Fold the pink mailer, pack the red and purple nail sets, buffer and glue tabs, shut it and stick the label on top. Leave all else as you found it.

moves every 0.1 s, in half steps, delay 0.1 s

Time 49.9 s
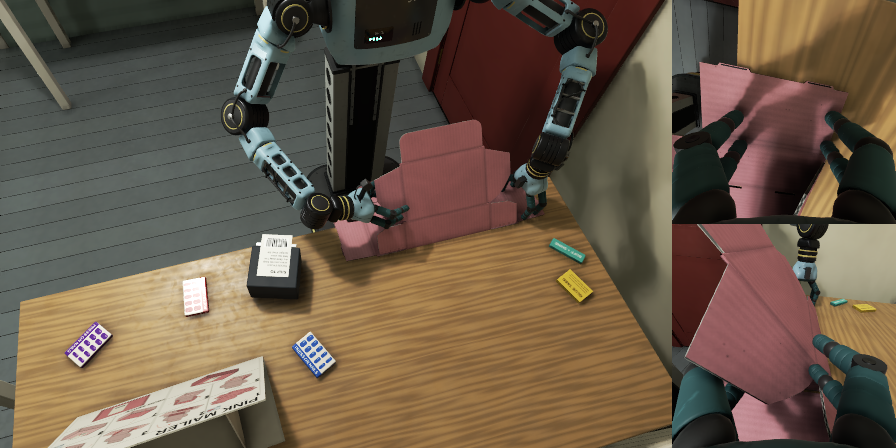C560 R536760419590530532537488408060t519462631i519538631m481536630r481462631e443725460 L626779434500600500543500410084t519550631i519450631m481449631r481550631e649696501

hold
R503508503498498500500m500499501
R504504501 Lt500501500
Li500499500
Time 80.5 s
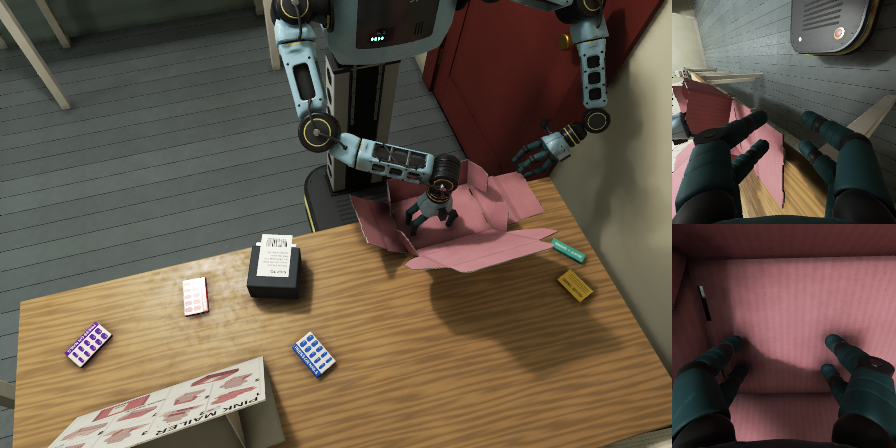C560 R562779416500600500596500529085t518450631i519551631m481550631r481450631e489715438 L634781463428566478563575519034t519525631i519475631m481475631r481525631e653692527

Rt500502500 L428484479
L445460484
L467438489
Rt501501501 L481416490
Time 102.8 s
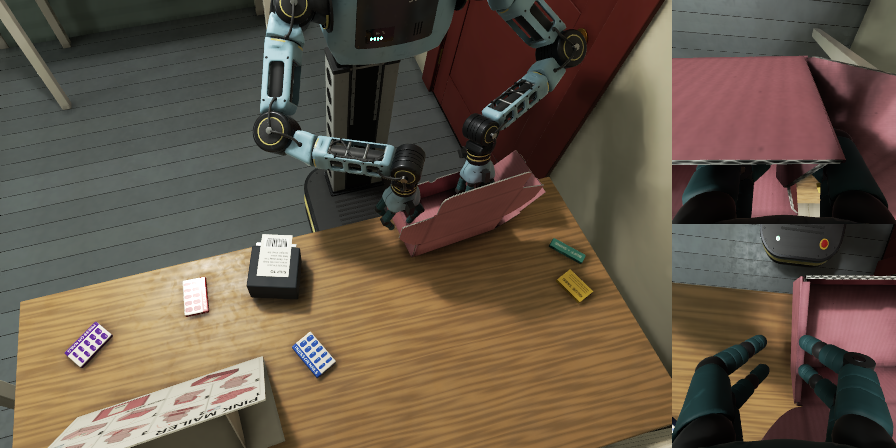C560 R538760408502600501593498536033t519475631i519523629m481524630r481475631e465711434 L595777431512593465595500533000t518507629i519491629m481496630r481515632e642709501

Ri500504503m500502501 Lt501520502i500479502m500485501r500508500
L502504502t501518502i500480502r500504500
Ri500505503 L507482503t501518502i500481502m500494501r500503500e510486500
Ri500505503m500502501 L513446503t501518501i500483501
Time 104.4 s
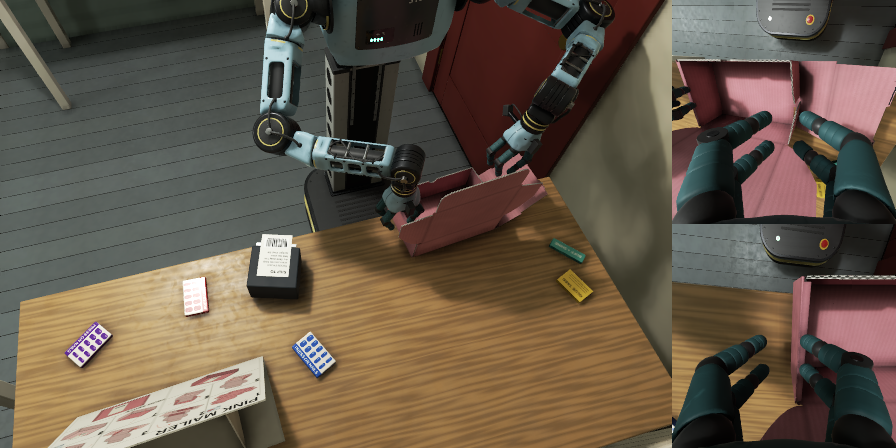C560 R538760408502600501593498536034t519475631i519525631m481526632r481475631e465711434 L604740434471595488589532534029t519524630i519479630m481480630r481520630e653690510

L638522549480500548500
L631552546481498541500
L616580541483498535500m500499500
L596600536486498530500
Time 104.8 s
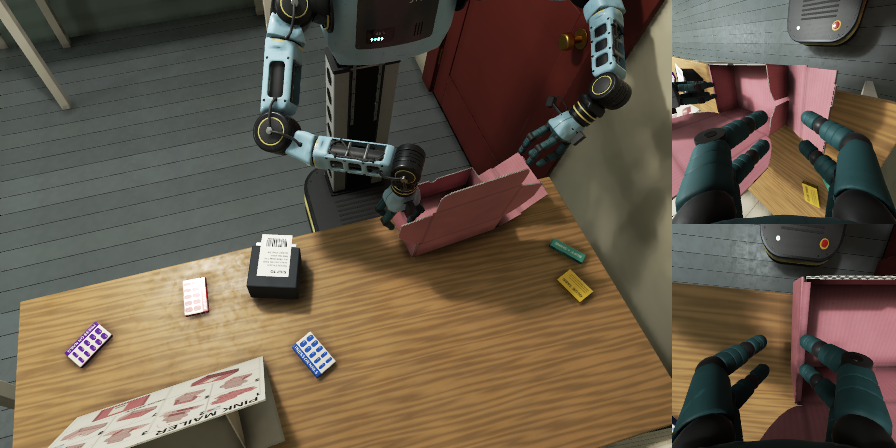C560 R538760408502600501593498536034t519475631i519524631m481526631r481475631e465711434 L626742443443580479574560529034t519525631i519475631m481476631r481525631e656678528

Rm500500499 L558616522489500525500
Ri500507502m500499500 L512628506490500521500e487580460
L481610496493500516500
L476570495
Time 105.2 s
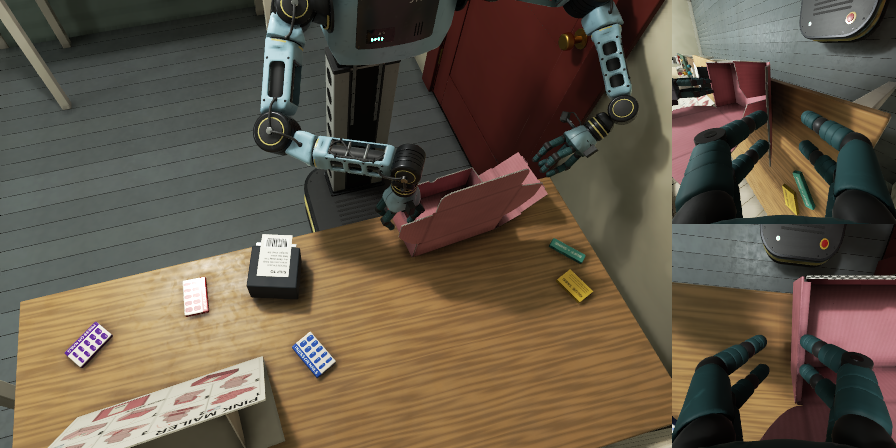C560 R538760408501600501593498536034t519475631i519525631m481525631r481475631e465711434 L639761447430567473562574524034t519525631i519475631m481475631r481525631e654687525

hold
hold
hold
L498500498
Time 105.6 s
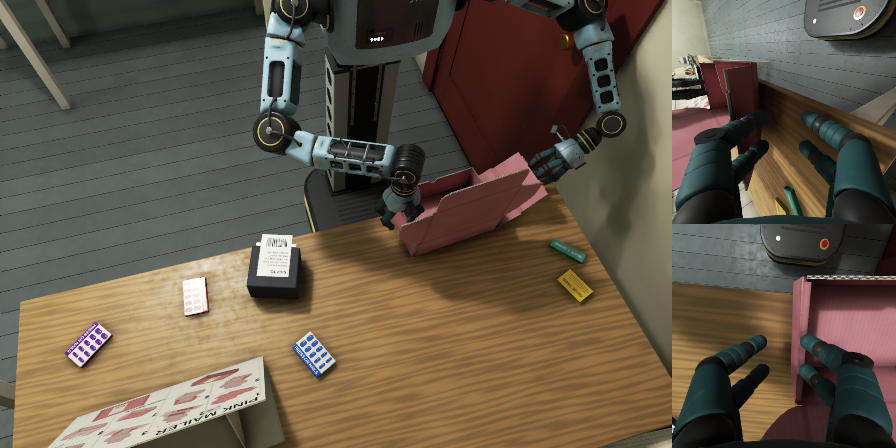C560 R538760408502600501593498536034t519475631i519525631m481525631r481475631e465711434 L636769447428564472559577523034t519525631i519475631m481475631r481525631e653693522

L495500497500500500500t500506500i500494500m500494500r500506500
L478504484497500507500t500512500i500488500m500488500r500512500
L457504475495502513500
L435490466494502518500
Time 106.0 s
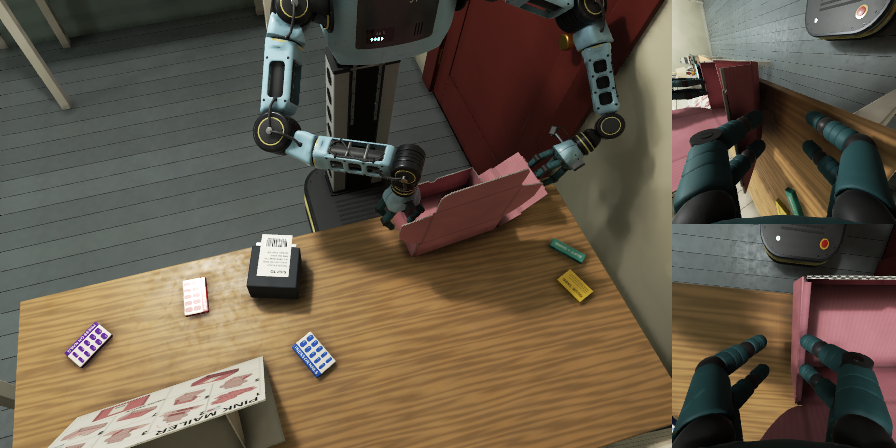C560 R538760408502600501593498536034t519475631i519525631m481525631r481475631e465711434 L634770445427562472558578522048t519533631i519469631m481469631r481532631e653694522

L420470465493500516500
L412456465495500513500
L406452466496500509500
Ri500507502 L404452464
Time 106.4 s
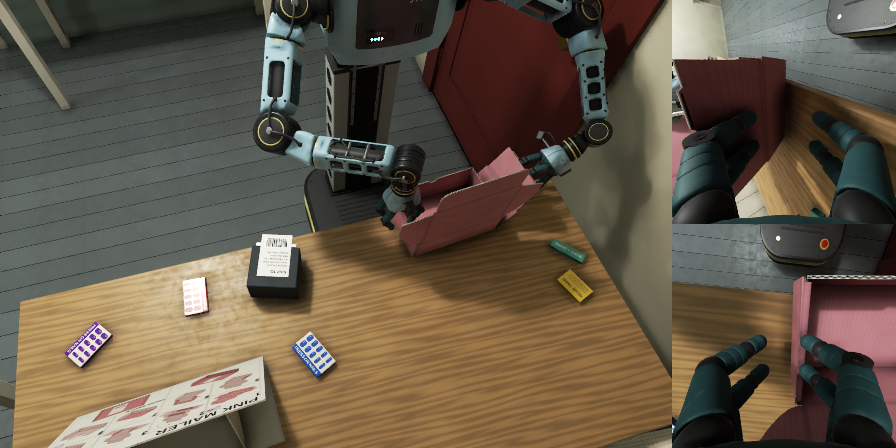C560 R538760408502600501593498536034t519475631i519525631m481525631r481475631e465711434 L621765439421554471551584519057t519537631i519464631m481464631r481537631e652696520

L401456463e502494489
L399466463501500496500
Ri500508502 L400476465504500489500
L422488472512500471500
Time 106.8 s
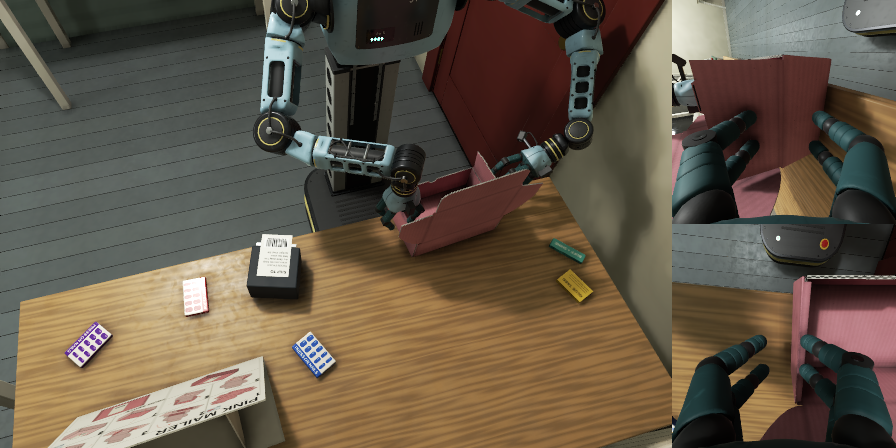C560 R538760408501600501593498536034t519475631i519525631m481525631r481475631e465711434 L604758433422555471551584519057t519537631i519464631m481464631r481537631e652696518

L447498483518500453500t500501500i500498500m500497500r500501500
Rm500499500 L469506489521500440500m500496500
L477510491522500435500i500499500
L482512492524500433500m500497500
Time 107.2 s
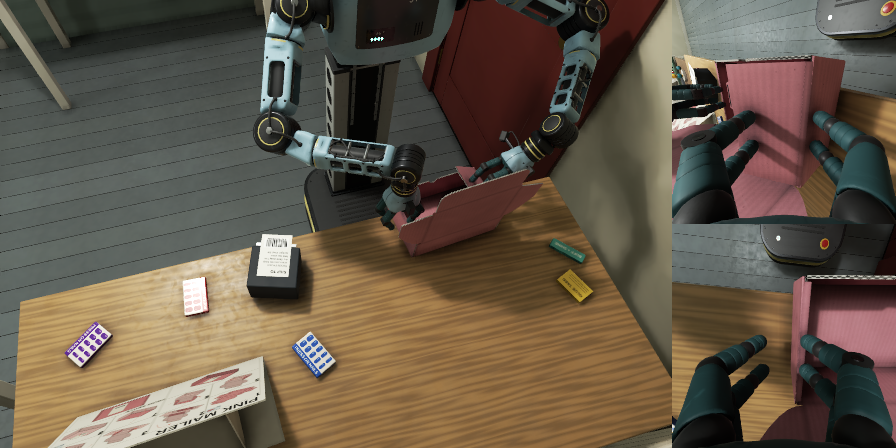C560 R538760408501600501593498536034t519475631i519525631m481525631r481475631e465711434 L596759430439576478571565527060t519538631i519462631m481462631r481538631e652694513

L484516491526500433500
L490520494525500431500
L495524495524500433500i500505500m500504500e463510408
L502534498520500442500m500505500
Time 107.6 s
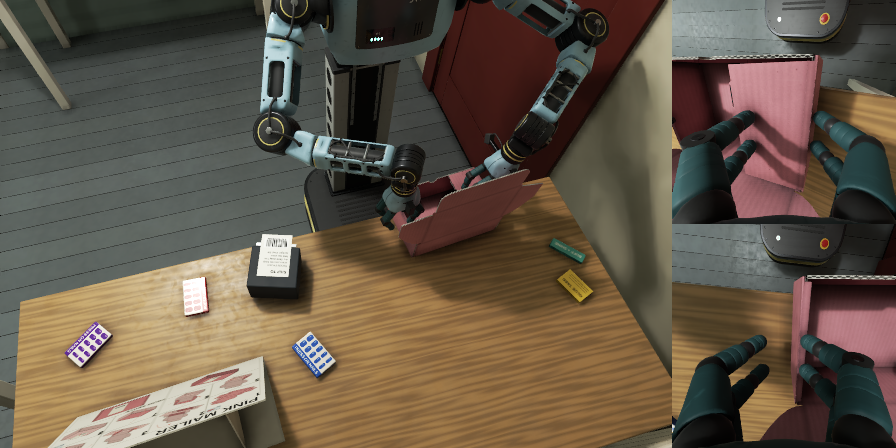C560 R538760408502600501593498536035t519475631i519525631m481525631r481475631e465711434 L594762429472596490590530533060t519538631i519462631m481460631r481538631e649695501

L506544501515500456500
L509546502508500474500i500505500m500505500
L509544504i500510500m500510500
L509540504503500493500t500495500i500506500m500506500r500493500
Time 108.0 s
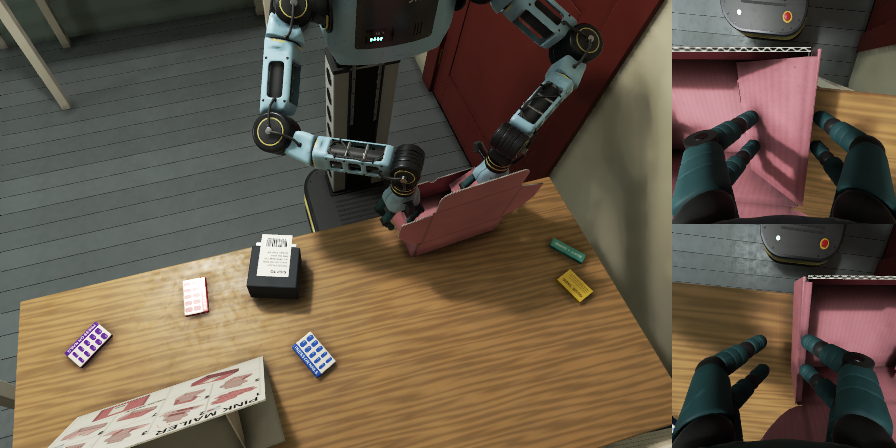C560 R538760408502600501593498536035t519475631i519526631m481526631r481475631e465710434 L595769429495600498594505535055t519538631i519467631m481465631r481538631e644697490

Rm500498500 L507536505t500494499i500507499m500507499r500490499
L507532505503500493500t500492499i500506499m500506499r500489499
Ri500507503 L507528505t500493499i500507499m500507499r500490499
L507518503t500494500i500507499m500507499r500493499
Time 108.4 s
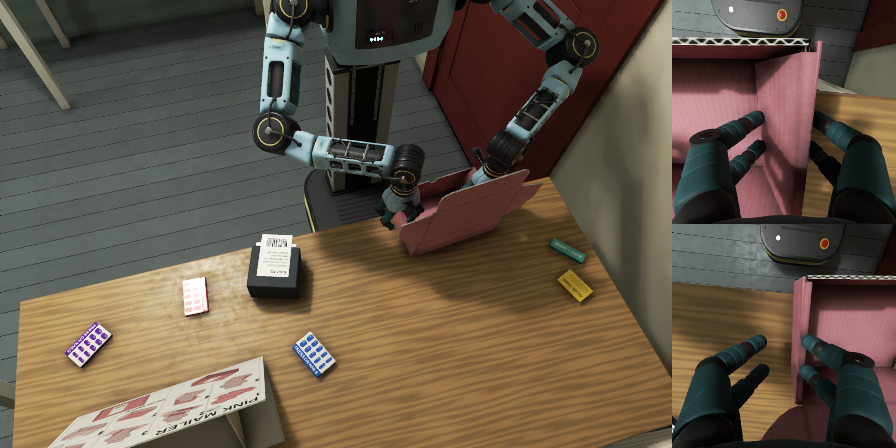C560 R538760408502600501593498536035t519475631i519526631m481526631r481475631e465710434 L596775430498600499594502535042t519531630i519473630m481473630r481529630e642700489

L507510503t500494500i500507499m500506499r500494499
Ri500507502 L507504503500500498500t500495500i500508499m500507499r500494499
L507502503t500494499i500509498m500508498r500493499
Rm500498501 L507500503t500494499i500510498m500509498r500492499
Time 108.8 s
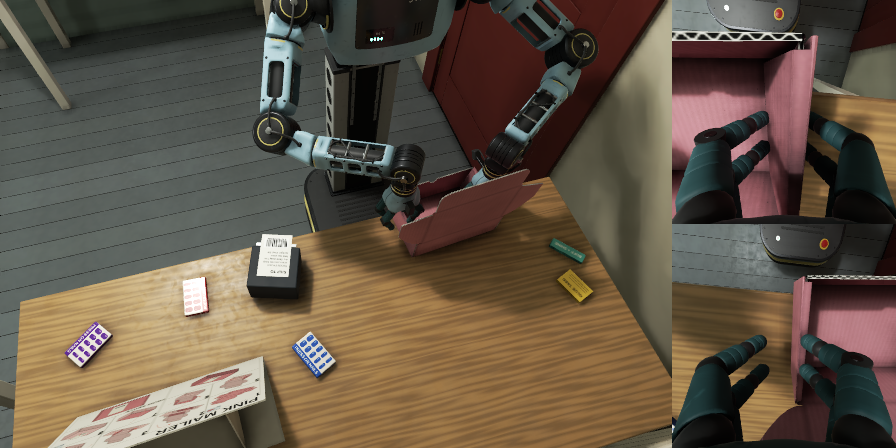C560 R538760408502600501593498536035t519475631i519525631m481525631r481475631e465710434 L597776430499600500594501535031t519525630i519478630m481477630r481522629e642700489

Ri500506502 L509500504t500494499i500511498m500510498r500493499
Rm500497500 Li500513497m500512497r500493498
Lt500497499i500514496m500513497r500493498
Lt500497499i500515495m500514496r500492497
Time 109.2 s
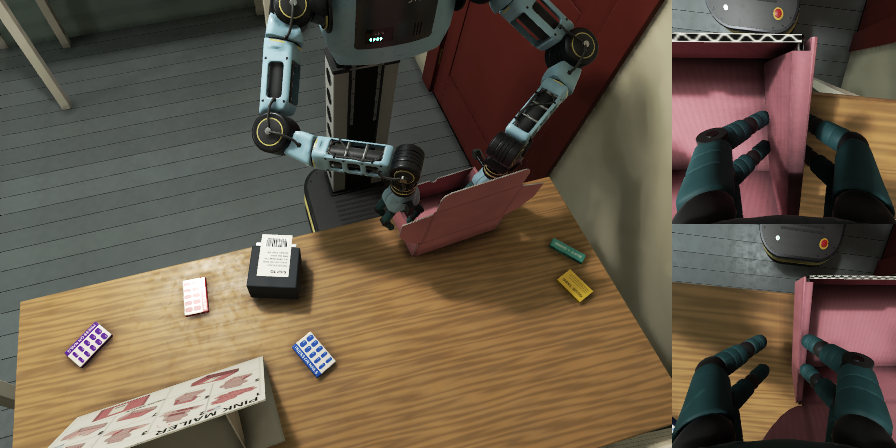C560 R538760408502600501593498536036t519475631i519526632m481526632r481475631e465710434 L598776431499600499594501535024t519519629i519479630m481478630r481518629e642700490

Lt500496499i500516495m500515496r500490497
Ri500504501m500496499 Li500517494m500516494r500489496
Rm500495499 Lt500495499i500518494m500517494r500488496
Ri500503501 Lt500494498i500519493m500518493r500487495
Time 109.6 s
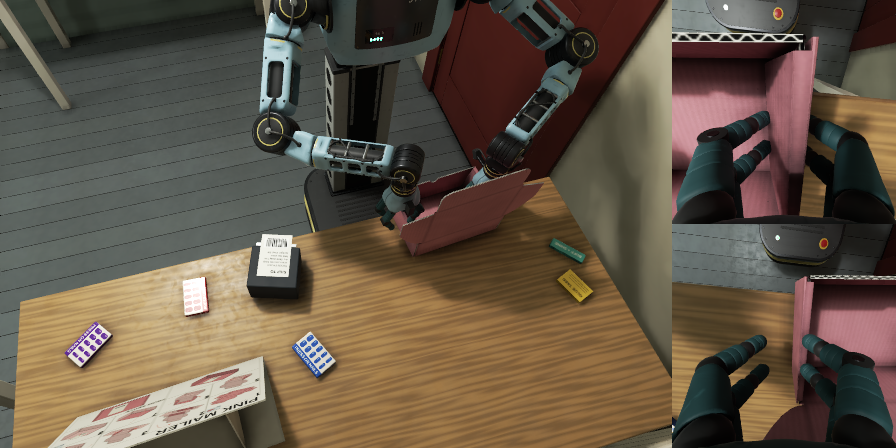C560 R538760408502600501593498536036t519475631i519527632m481527631r481475631e465710434 L598776431499600499594501535022t519518629i519480630m481479630r481517629e642700490

Li500520492m500519493r500485494
Lt500493497m500518493r500485494
Ri500503502m500495500 Li500517493r500485493
Ri500503502 Lt500494498m500514494r500485494
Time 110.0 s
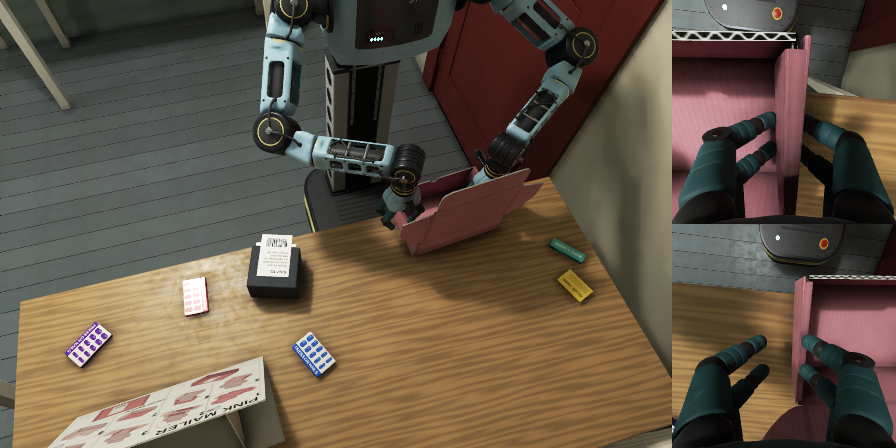C560 R538760408502600501593498536035t519475631i519526631m481525631r481475631e465711434 L599776431500600500594501535011t519514628i519487628m481487628r481514628e642700490

L496498499500500500500t500489497i500515495m500515495r500481492
Lt500489497i500515494m500515494r500480491
Lt500489496i500516493m500516493r500479490
Lt500488495i500518491m500517491r500478488
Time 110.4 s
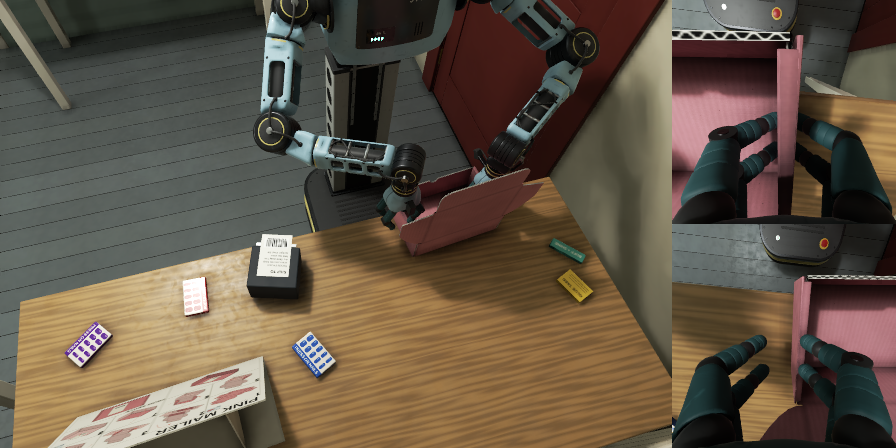C560 R538760408502600501593498536034t519475631i519525631m481524631r481475631e465710434 L599776431500600500594500535004t519511628i519491628m481491628r481511628e643700490

Lt500494498i500509496m500509496r500488495
Lt500501500i500500499m500500499r500501500
Rm500497499 Lt500502500i500498500m500498500r500502500
Lt500504500i500496500m500496500r500504500
Ri500505501 Lt500508501i500490502m500490502r500508501
Lt500511502i500487502m500487502r500511502
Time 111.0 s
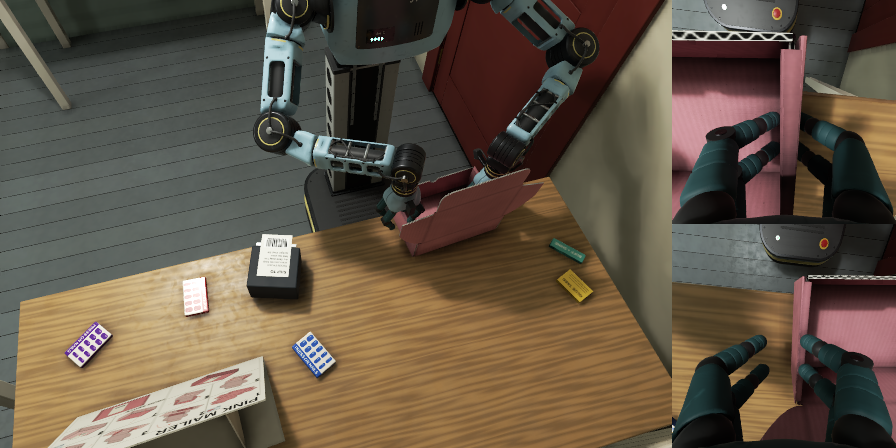C560 R538760408502600501593498536034t519475631i519525631m481524631r481475631e465710434 L599776431500600500594500535010t519515628i519488628m481488628r481515628e642700490

Rm500498500 Li500489502m500489502
Lt500505502i500493502m500493502r500506502
Lt500501501i500496501
Ri500504502 Lm500498501
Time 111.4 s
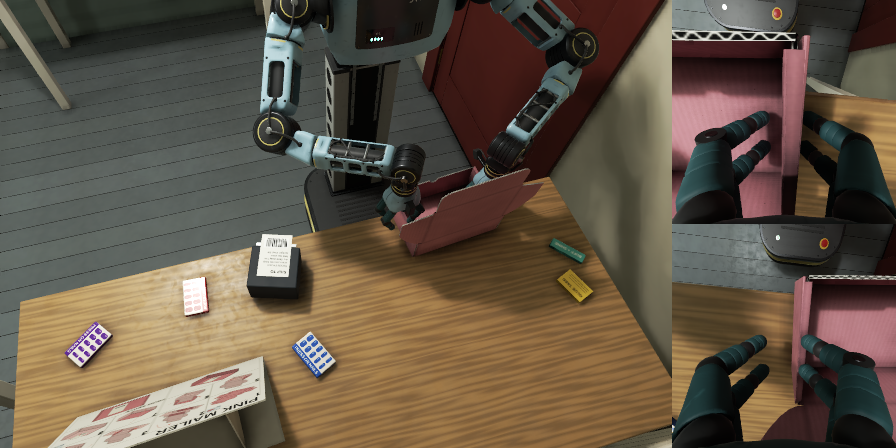C560 R538760408502600501593498536035t519475631i519526631m481525631r481475631e465711434 L599776431500600500594500535032t519525631i519477631m481476631r481525631e642700490

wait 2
L500498500
hold
Ri500503502 L500476500
Rm500498501 L498438500
L504404501
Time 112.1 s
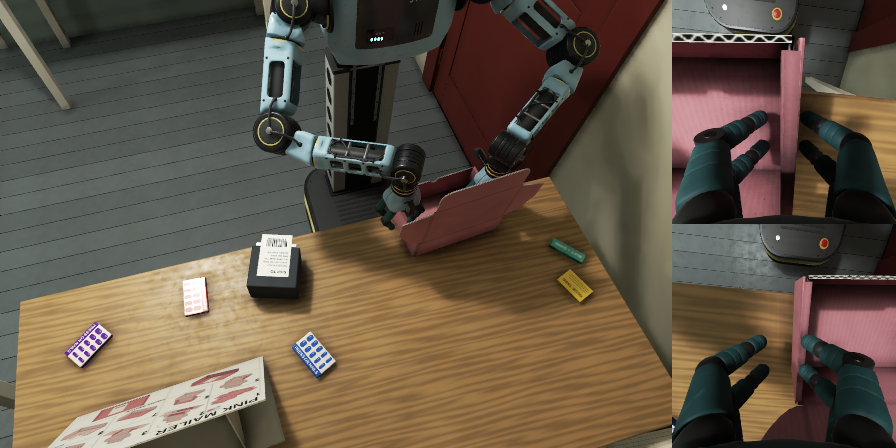C560 R538760408502600501593498536035t519475631i519525631m481525631r481475631e465711434 L599774431500600500594500535033t519525631i519476631m481476631r481525631e643700490

L512388506
Rm500499500 L523404509
L531442511
L529482512
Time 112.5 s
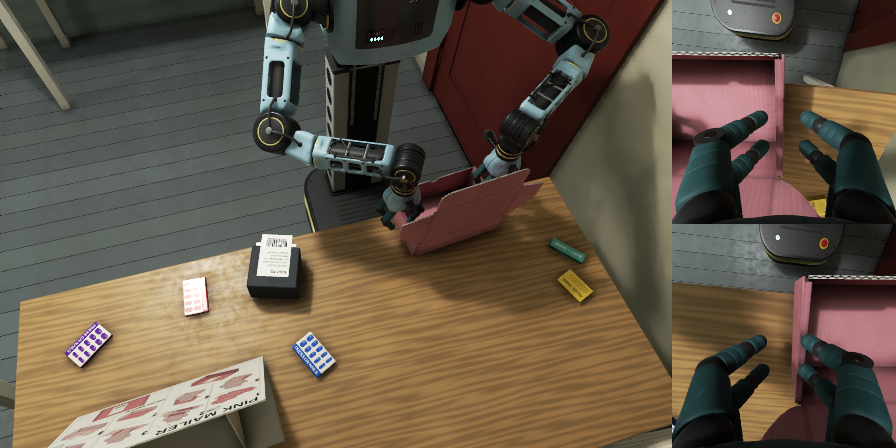C560 R538760408502600501593498536035t519475631i519525631m481525631r481475631e465710434 L602757432500600499594501535033t519525631i519475631m481476631r481525631e647693492

L518512506
L507528503
L500534500
L498528500
